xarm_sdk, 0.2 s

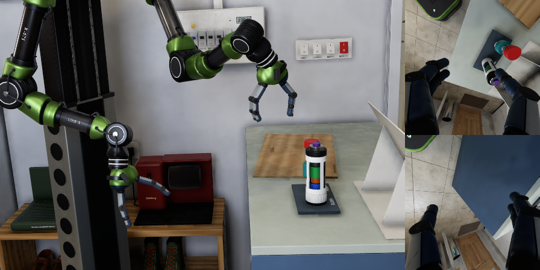R 296 -146 878, 47 29 -83, 42 76 50, 126, tips 0 -75 146, 12 74 147, -12 74 147. L 620 70 1149, 1 0 -100, 64 77 1, 84, tips 0 51 146, 12 -50 147, -12 -50 147. Base. Camera 1343 -1286 1500, -57 78 -26, 82 57 -5
right.set_servo_cartesian([295.8, -145.7, 878.0, 149.1, 13.9, 142.8])
right.set_gripper_position(850)
right.move_thumb(0.0, -74.9, 145.6)
right.move_index(11.5, 73.7, 146.7)
right.move_middle(-11.5, 73.7, 146.7)
left.set_servo_cartesian([619.9, 70.4, 1149.4, 179.6, 0.5, 140.5])
left.set_gripper_position(567)
left.move_thumb(0.0, 51.1, 145.5)
left.move_index(11.5, -50.1, 146.9)
left.move_middle(-11.5, -50.2, 147.0)
base.move(0.0, 0.0, 0.0)

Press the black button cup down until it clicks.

right.set_servo_cartesian([296.2, -145.8, 877.8, 149.1, 13.9, 142.8])
right.move_thumb(0.0, -74.8, 145.6)
right.move_index(11.5, 73.6, 146.8)
right.move_middle(-11.5, 73.6, 146.7)
left.set_servo_cartesian([615.0, 69.8, 1149.6, 179.9, 0.1, 140.5])
left.set_gripper_position(571)
left.move_thumb(0.0, 51.4, 145.5)
left.move_index(11.5, -50.4, 146.9)
left.move_middle(-11.5, -50.6, 147.0)
